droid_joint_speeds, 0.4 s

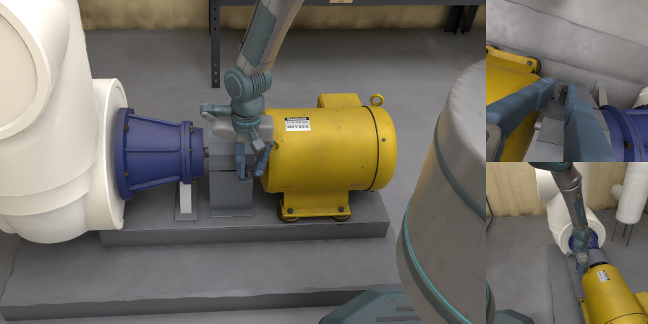R joints -37 95 64 1 21 37, 486 349 314, -1 0 -100, 0 100 0, 22. Torso joints 48. Camera -378 422 1095, 75 -6 -66, -5 -100 3

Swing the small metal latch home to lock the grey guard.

[-0.06, -0.36, 0.45, -0.06, -0.09, 0.08, 0.76, 0.000]
